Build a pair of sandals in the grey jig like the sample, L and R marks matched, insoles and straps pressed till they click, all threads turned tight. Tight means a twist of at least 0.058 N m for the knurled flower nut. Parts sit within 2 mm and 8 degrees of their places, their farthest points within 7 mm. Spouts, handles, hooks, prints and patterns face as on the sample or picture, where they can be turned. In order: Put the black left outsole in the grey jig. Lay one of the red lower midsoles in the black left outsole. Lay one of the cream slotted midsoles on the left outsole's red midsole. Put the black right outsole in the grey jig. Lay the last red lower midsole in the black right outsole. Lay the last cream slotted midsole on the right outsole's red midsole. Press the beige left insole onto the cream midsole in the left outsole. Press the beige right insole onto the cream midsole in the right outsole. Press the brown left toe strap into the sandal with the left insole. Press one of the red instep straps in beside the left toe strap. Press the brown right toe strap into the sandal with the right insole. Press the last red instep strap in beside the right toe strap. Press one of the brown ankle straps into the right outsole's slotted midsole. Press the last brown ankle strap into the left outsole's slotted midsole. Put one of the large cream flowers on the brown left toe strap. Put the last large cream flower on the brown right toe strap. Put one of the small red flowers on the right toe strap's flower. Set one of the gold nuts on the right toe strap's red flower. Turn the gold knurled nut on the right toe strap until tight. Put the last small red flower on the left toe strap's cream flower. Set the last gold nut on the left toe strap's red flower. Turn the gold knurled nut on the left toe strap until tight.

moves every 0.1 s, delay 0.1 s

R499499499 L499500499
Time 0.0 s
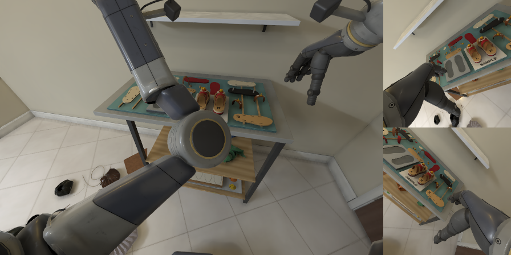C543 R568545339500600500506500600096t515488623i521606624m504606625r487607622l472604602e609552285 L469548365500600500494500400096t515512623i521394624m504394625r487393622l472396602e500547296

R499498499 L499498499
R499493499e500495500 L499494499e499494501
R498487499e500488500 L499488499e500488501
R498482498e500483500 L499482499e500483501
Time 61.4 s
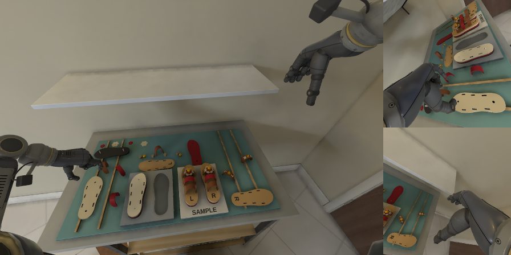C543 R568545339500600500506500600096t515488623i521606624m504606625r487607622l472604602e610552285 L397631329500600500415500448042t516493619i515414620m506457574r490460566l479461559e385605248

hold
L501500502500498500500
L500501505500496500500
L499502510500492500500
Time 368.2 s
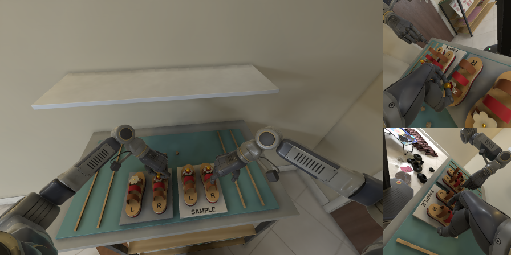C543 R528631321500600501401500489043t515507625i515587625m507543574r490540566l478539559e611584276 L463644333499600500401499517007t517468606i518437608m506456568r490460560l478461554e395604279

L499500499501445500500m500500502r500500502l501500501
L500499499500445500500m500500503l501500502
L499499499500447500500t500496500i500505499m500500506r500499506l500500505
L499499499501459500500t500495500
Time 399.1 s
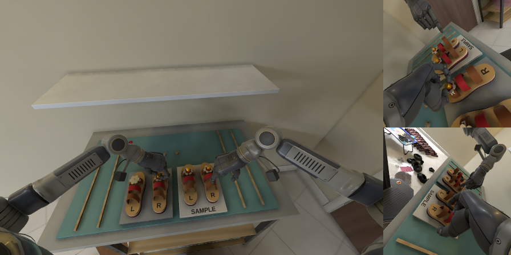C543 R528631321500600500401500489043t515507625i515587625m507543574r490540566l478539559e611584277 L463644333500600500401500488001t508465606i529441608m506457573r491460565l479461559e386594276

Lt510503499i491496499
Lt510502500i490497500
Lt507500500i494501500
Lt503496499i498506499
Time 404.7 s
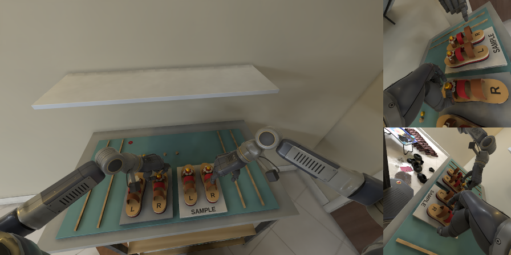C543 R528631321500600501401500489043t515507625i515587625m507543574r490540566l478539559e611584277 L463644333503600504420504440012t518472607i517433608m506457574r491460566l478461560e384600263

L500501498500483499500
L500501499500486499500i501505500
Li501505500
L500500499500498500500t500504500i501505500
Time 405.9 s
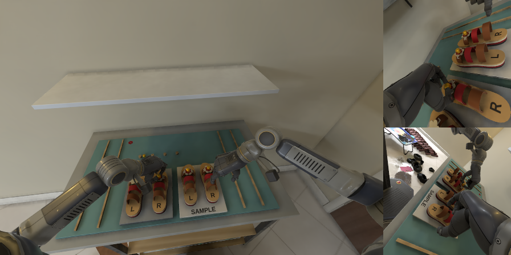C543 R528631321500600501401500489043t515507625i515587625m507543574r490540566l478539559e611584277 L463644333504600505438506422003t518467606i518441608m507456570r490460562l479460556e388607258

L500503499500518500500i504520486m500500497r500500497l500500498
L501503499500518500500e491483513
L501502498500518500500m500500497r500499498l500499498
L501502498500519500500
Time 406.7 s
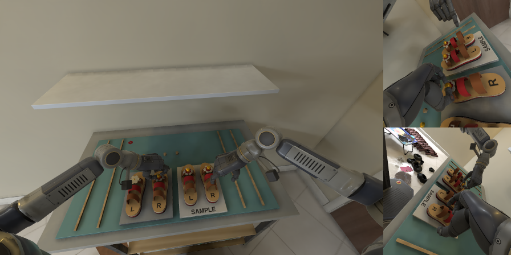C543 R528631321500600501401500489043t515507625i515587625m507543574r490540566l478539559e611584277 L463644333506600503408507461003t520466606i518441608m507456563r490459557l478459552e383596267

L501502498500519500500r500498499e504495517
L501502498500519500500
L501502498500519500500
L501502498500519500500
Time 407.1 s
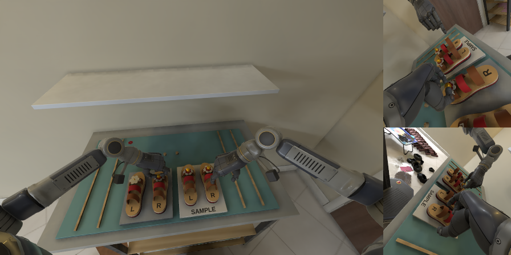C543 R528631321500600501401500489043t515507625i515587625m507543574r490540566l478539559e611584277 L464644333507600501401507487003t520466606i518441608m507455562r490457556l478458551e385594273

L501502498500519500500
L502502498501519500500
L501502498501519500500t497481489e509495519
L501502498500520500500
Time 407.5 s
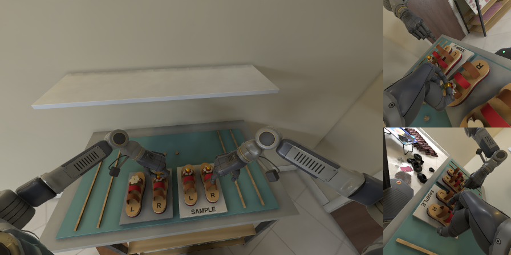C543 R528631321500600501401500489043t515507625i515587625m507543574r490540566l478539559e611584277 L464644333507600499401507514003t521466606i518441608m507455562r490457556l478458551e388594280

L501502498500519500500
L501502498500519500500
L501502498500519500500
L501502498500519500500e512494519
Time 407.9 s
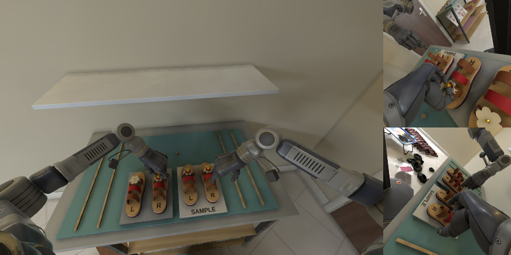C543 R528631321500600501401500489043t515507625i515587625m507543574r490540566l478539559e611584277 L464644333506600498409507541003t521466606i518441608m507455562r490457556l478458551e392591288

L501502498500519500500
L501502498500518500500
L501502498500511499500
hold
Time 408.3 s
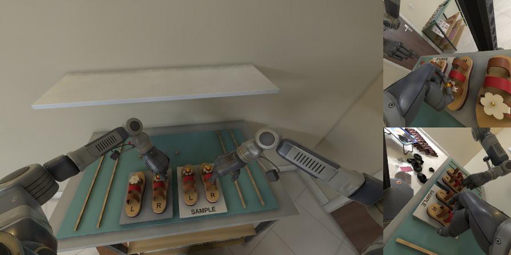C543 R528631321500600501401500489043t515507625i515587625m507543574r490540566l478539559e611584277 L464644333505600496423506563003t521466606i518441608m507455562r490457556l478458551e397589295

hold
L501500498t497487493i503516491
L501499498t499496498i501505498
Lt500501500i500499500
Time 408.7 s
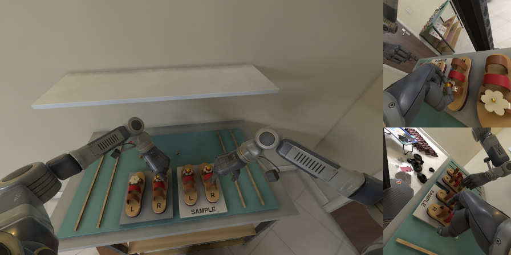C543 R528631321500600501401500489043t515507625i515587625m507543574r490540566l478539559e611584276 L464644332506600496425507565003t520467606i519441608m507455562r490457556l478458551e397589296

L500499499t500502500i499497500
Lt500504501i499496499
Lt500505501i499495500m500500501
Lt498504500i499495500m500501505r500501502l500501501
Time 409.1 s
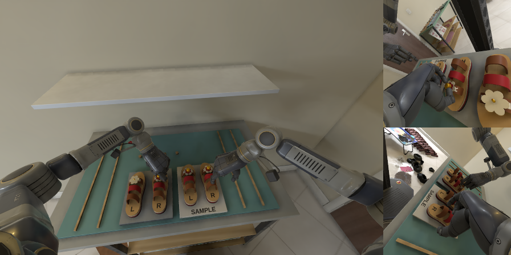C543 R528631321500600501401500489043t515507625i515587625m507543574r490540566l478539559e611584276 L464644332506600496425507566009t521470607i518437608m507455562r490457556l478458551e397589296

Lm500502507r500502506l501502505
L500500499500499501500t498500500m500501507r500502504l500501504
L500499499500494501500t498500500m500500506r500503504l500501503
L499499499500488500500m500499504r500501505l501502503e492500492
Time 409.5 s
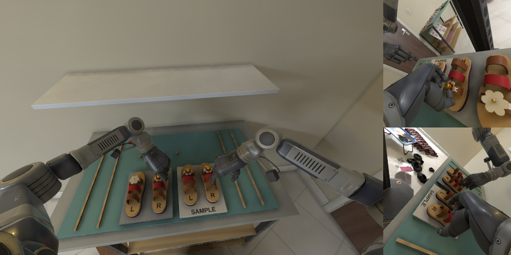C543 R528631321500600501401500489043t515507625i515587625m507543574r490540566l478539559e611584276 L464644332505600496424507565013t518473607i517433608m507457570r490459560l478460555e397589296

L499499499500484500500m500499503
L499499499500482501500r500499503l501501502
L499500499500481501500
L500500499500481500500r500500501l500499501
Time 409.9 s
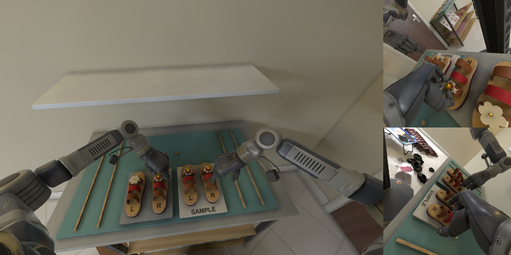C543 R528631321500600501401500489043t515507625i515587625m507543574r490540566l478539559e611584276 L464644332505600497411506544013t517473607i517433608m507456574r490460565l479462558e393590291

L500499499501481500500
L499499499501481501500l500499501e490502483
L499499498500481500500
L500499499500481500500
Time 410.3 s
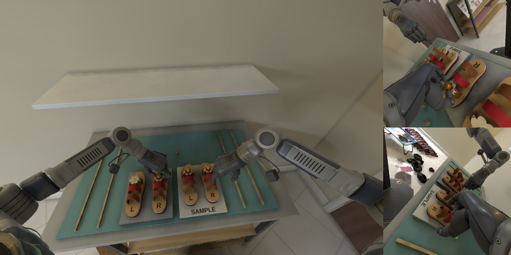C543 R528631321500600501401500489043t515507625i515587625m507543574r490540566l478539559e611584276 L464644333505600499402505517013t517473607i517433608m507456574r490460566l479461559e388592283

L500500499500481500500
L499500499500481500500e492500485
L499499499501481500500
L499499499501481500500
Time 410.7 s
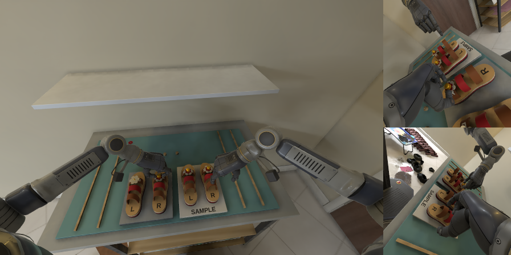C543 R528631321500600500401500489043t515507625i515587625m507543574r490540566l478539559e611584277 L464644333505600500401505488013t517473607i517433608m507456574r490460566l479461559e385593275

L500499499500481500500
L500500499500481500500
L500500499500481500500
L500499499500481499500
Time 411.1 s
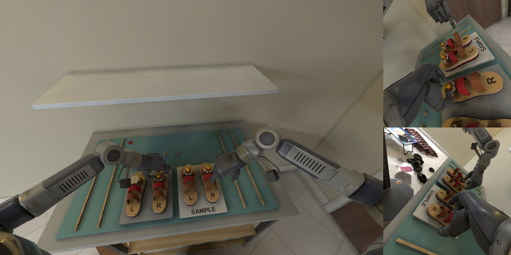C543 R528631321500600500401500489043t515507625i515587625m507543574r490540566l478539559e611584277 L463644333505600502408505460013t517473607i517433608m507456574r490460566l479461559e383594269

L499499499501481499500
L499500499501482500500t500496500i500505500e500506490
L500501499500483500500t501495500i501505500
L500501499500485499500i501505500
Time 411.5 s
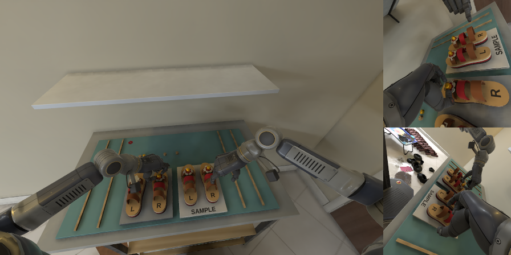C543 R528631321500600501401500489043t515507625i515587625m507543574r490540566l478539559e611584277 L463644333505600504423506437010t517471607i517436608m507456574r490460566l479461559e382596264

L500501499t500498500i501505500
L500500499500498500500t500499500i501505500
Lt500502500i500501500
L500500499t501495497i501507496m500500499r500500499l500500499
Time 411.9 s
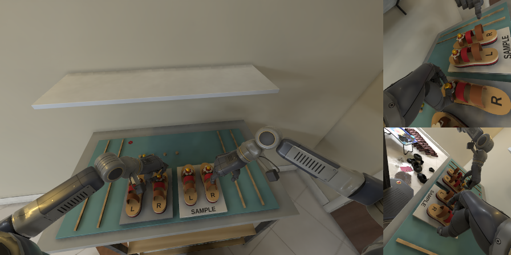C543 R528631321500600501401500489043t515507625i515587625m507543574r490540566l478539559e611584277 L463644333505600505430507429005t518468607i519440609m507456574r490460566l479461559e383599261

Lt501486492i502514491m500500497r500500497l500500497
Lt502481489i504519487l501500497
L500500498500501500500m500500497r500500497
L501501498500508500500t501480489i502520487m500500497r500500497l501499498
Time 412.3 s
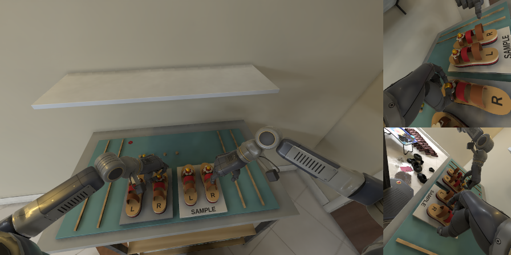C543 R528631321500600500401500489043t515507625i515587625m507543574r490540566l478539559e611584277 L463644333505600504430507429004t518467606i519441608m507456571r490460563l479461557e383599261

L500501499500515500500m500500497r500500497l500500498
L500502499500518500500m500500497r500500497l500500498
L501502499500519500500i504521486m500500497r500500497l500500498
L501502499500519500500e499490514
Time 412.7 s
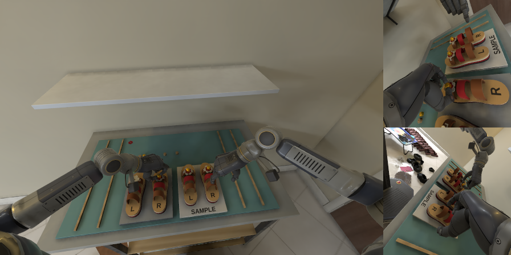C543 R528631321500600501401500489043t515507625i515587625m507543574r490540566l478539559e611584277 L463644333506600503417507445003t520467606i518441608m507456567r491460560l479461554e382595265

L501502498500519500500m500500497r499499498l500499498
L501502498500520501500
L501502498500520501500
L501502497500520500500t498481488m500499498r500499499l500499499
